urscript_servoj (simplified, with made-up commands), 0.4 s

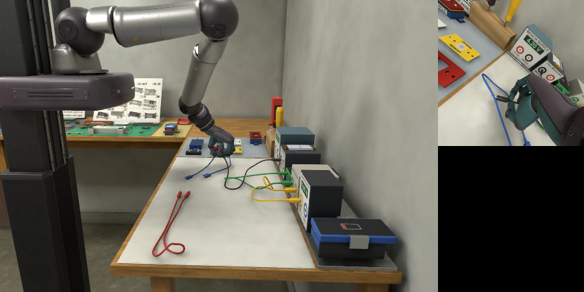R joints 4 85 45 113 33 -64 -49, 417 255 31, 0 5 -100, 99 13 0, 0, tips 16 38 106, 20 52 108, 7 44 68, -10 41 60, -21 40 54. Torso joints 852. Base. Camera 439 -809 377, -3 96 -27, 100 3 0
servoj([0.0651, 1.4864, 0.7930, 1.9737, 0.5754, -1.1090, -0.8511])
rq_move(255)
set_thumb([0.016, 0.038, 0.106])
set_index([0.020, 0.052, 0.108])
set_middle([0.007, 0.044, 0.068])
set_ring([-0.010, 0.041, 0.060])
set_little([-0.021, 0.040, 0.054])
set_torso([0.852])
set_base([0.000, 0.000, 0.0000])

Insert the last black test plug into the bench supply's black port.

servoj([0.1253, 1.4892, 0.8298, 1.9744, 0.6930, -1.1809, -0.7747])
set_thumb([0.018, 0.042, 0.104])
set_index([0.020, 0.048, 0.105])
set_little([-0.021, 0.041, 0.055])
set_base([0.000, 0.000, 0.0002])
